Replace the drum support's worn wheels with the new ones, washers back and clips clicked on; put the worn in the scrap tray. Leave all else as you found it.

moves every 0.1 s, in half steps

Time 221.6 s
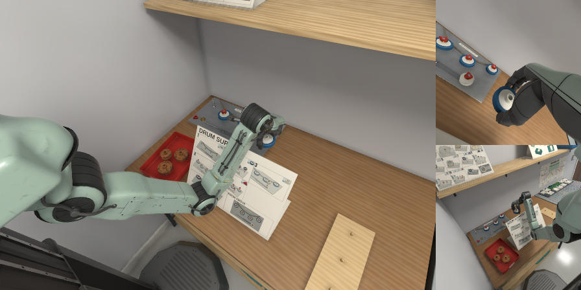C549 R533664395503600503560496580066t519511649i531597650m508596650r486551568e468671336

R421492566503504500500
R419492565501504498500
R419492565501502498500
R418494566503502500500
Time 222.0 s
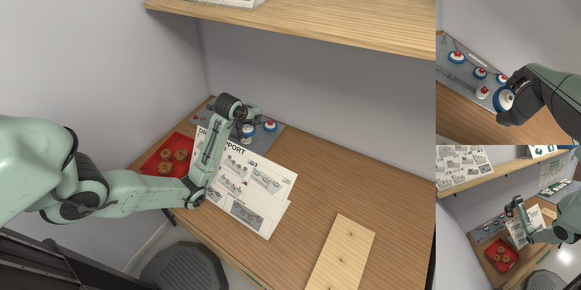C549 R513662412504600505563494578066t519511649i531597650m508596650r486551568e458673344

R418494566502502501500
R421494566502502501500
R422494568501502498500
R421496569501502498500
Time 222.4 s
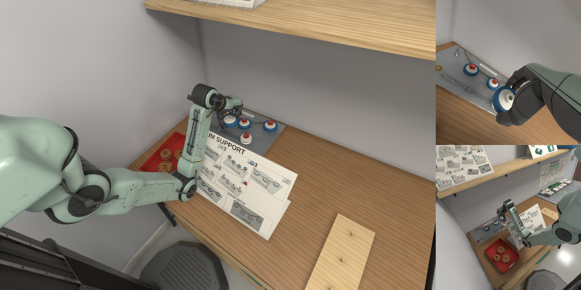C549 R496661427505600505564493576066t519511649i531597650m508596650r486551568e449673352

R422498570
R427498574503500500500
R432500578
R436502582500498500500
